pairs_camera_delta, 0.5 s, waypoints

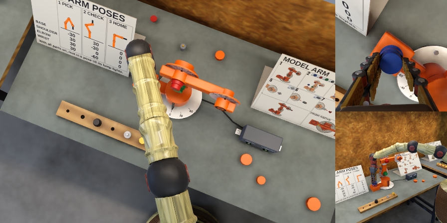R -89 -136 1356, 0 17 99, 96 -27 5, 42. Base. Camera 1417, 0 -17 -99

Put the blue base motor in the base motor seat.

position x=+1 y=+3 z=+12 grip=-10 | base forward=+0 left=+0 turn_left=+0.0
